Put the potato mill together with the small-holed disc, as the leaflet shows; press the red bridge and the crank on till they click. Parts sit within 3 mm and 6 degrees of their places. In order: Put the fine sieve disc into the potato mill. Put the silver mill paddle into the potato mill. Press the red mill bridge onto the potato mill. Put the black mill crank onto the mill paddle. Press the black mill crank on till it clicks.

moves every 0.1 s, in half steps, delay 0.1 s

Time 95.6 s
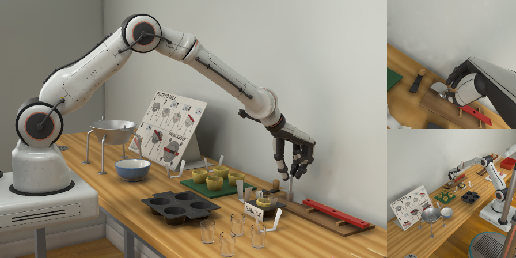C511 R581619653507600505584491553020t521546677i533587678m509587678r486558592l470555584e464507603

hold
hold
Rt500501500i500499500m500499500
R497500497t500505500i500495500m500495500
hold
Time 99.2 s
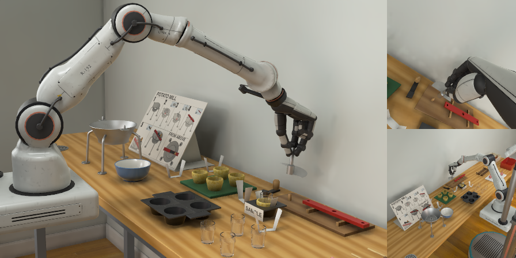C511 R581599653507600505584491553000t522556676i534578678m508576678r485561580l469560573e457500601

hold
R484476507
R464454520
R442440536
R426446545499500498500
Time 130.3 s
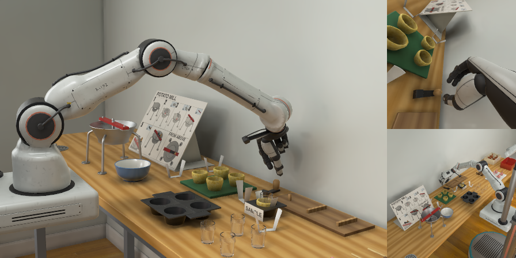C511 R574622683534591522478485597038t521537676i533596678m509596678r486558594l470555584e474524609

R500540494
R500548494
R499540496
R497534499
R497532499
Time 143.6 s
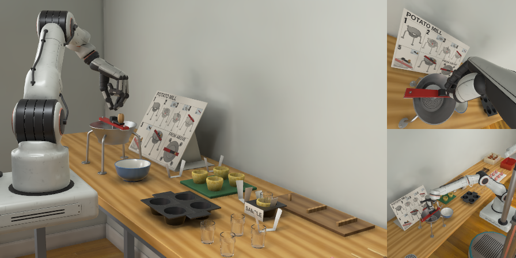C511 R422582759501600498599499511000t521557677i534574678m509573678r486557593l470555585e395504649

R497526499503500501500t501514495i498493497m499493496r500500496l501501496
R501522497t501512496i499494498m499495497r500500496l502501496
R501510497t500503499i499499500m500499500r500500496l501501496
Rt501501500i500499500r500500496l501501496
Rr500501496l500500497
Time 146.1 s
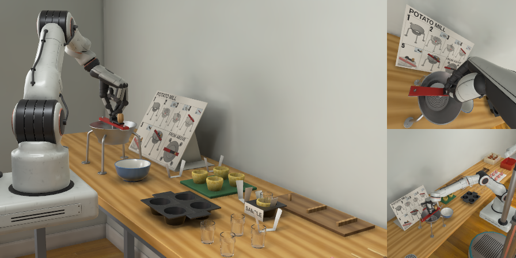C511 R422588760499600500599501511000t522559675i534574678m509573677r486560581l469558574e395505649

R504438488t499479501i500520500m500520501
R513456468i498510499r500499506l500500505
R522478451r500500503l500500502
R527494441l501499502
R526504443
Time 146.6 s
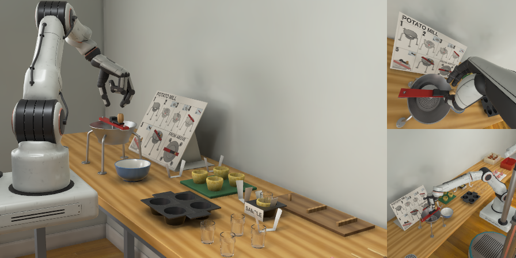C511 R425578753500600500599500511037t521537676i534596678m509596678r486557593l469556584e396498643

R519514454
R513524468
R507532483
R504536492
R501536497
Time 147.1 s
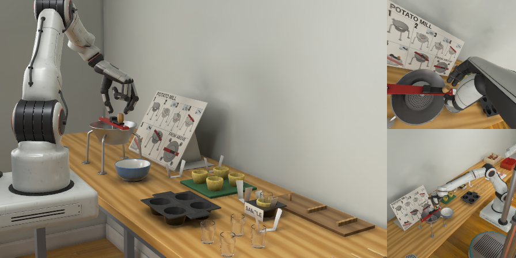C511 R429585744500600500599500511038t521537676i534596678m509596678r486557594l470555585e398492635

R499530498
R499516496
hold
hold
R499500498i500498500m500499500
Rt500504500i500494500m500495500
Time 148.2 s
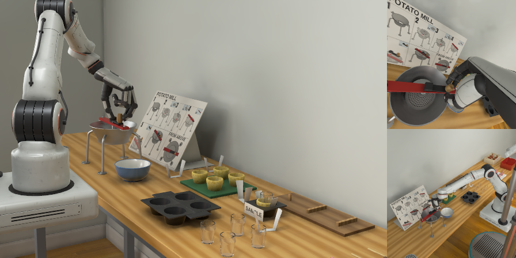C511 R429590744500600500599500511026t521541677i534588678m509590678r486557594l470555585e398493637

Rt500506500i500493500m500495500
Rt500506500i500493500m500495500
Rt500501500i500498500m500498500
Rt501505498i499497498m500498498l500501499
R499498498500498500500t501510497i498495498m500496498r500500496l500501497
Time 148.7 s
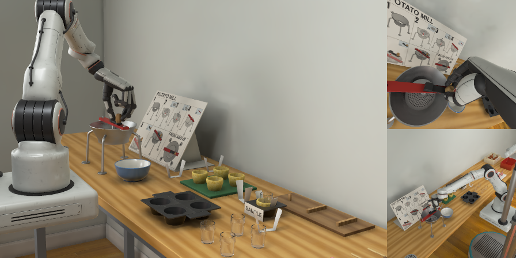C511 R429590744500600500599500511016t521545678i534581679m509584679r486557594l470555585e398493637

R502498499500496500500t501513496i498494497m499495497l501500496
R504496499500494500500r500500496l501501496
R504498499500494500500t501513497i499493498m500494498r500500496l501501496
R502498499502494499500t501512497m500494498r500500496l501501496
R502498499502496499500r500501496
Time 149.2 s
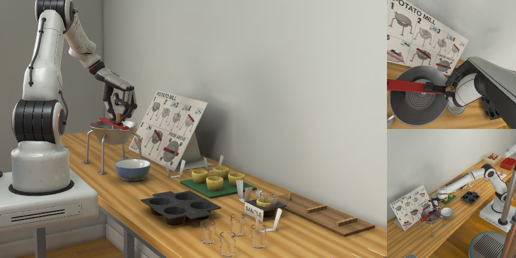C511 R430590745500600500599500515015t521546677i534581678m509584678r486557589l470557580e398493636

R502498499500496500500r500501496l500501497
R504498499500496500500
Rr499501496l500501497
R499498498500498500500
Rr499501497l500501497
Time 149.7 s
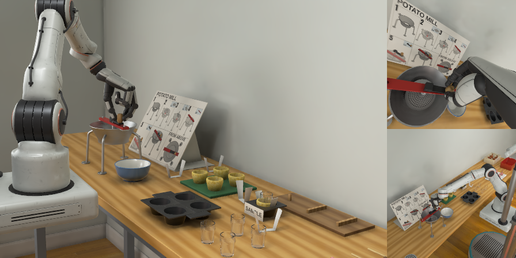C511 R430590745500600500598500518014t521546677i534580679m509584678r486558583l470558575e399492635

hold
Rt501509497i499495498m500496498r500501499l500501499
Rt500503499i500498499m500498499r500500501l500500501
R501500496t500499500i500501500m500501500l501499501
Rt500499500i500502500m500502500l501499501
Rt500498500i500502500m500502500
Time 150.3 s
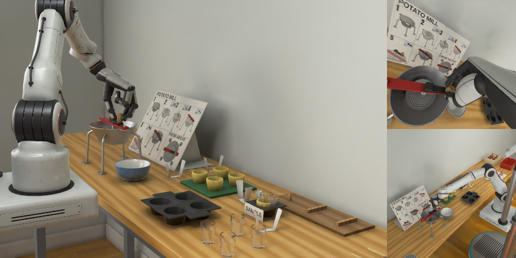C511 R430590745500600500598500519016t521545677i534581678m509584678r486559581l469559573e399492635

Rt500498500i500502500m500502500
Rt500495500i500507500m500505500r500499502l500499502
R499498498i499510500m500506500r500499506l501497504
Rt500498500r500499505l501498507
R499494498t500501500i500503500m500502500
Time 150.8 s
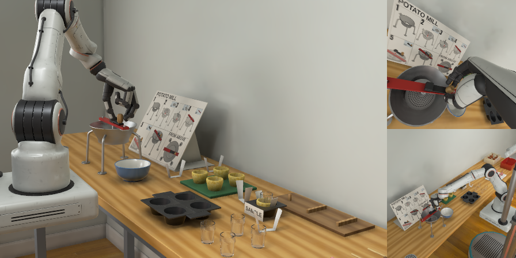C511 R430590745500600500598500519030t521540677i534590678m509591678r486557585l469556577e399492635

R499480498t500496500i500505500m500506500r500500503l501500505
R499462498t500490500i500510500m500511500r500500503
R501444496t500487500i500513500m500513500r500500503l500500503
R498432494r500500503l500500502
R493420485r500500503
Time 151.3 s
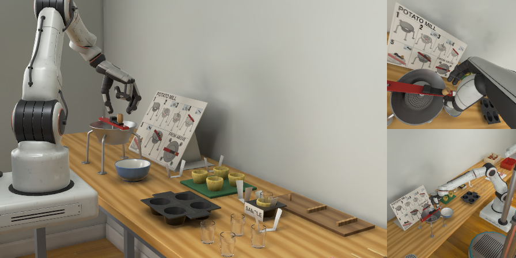C511 R430581745500600500598500519053t521530677i534603678m509604678r486557590l469556583e399491633

R487414473r500500503
R483420459
R479434454
R483450459
R486462469
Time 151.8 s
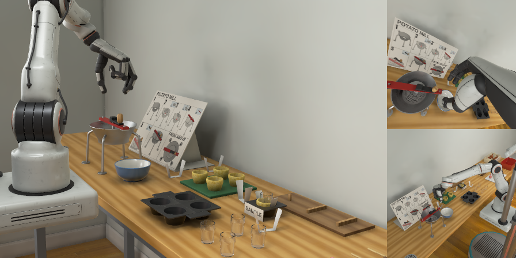C511 R426561737500600501598500519057t521527677i534606678m509606678r486557593l469556584e398485623

R492480482
hold
hold
hold
hold
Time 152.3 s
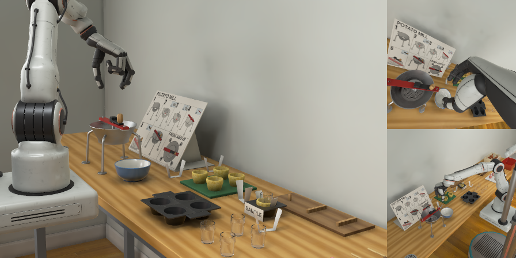C511 R425557734500600500598500519057t521527677i534606678m509606678r486557594l469556584e397483619

hold
hold
hold
hold
hold
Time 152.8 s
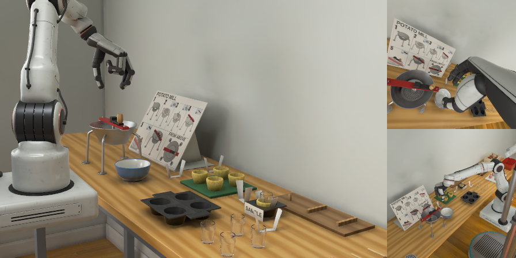C511 R425557734500600500598500519057t521527677i534606678m509606678r486557594l469556584e397483619

hold
hold
hold
hold
hold
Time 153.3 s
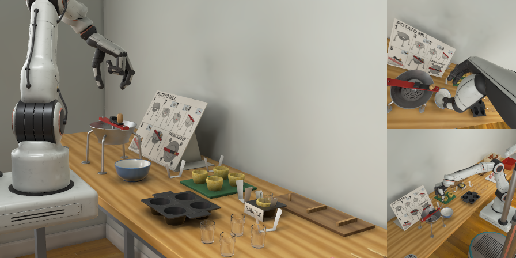C511 R425557734500600500598500519057t521527677i534606678m509606678r486557594l469556584e397483619

done
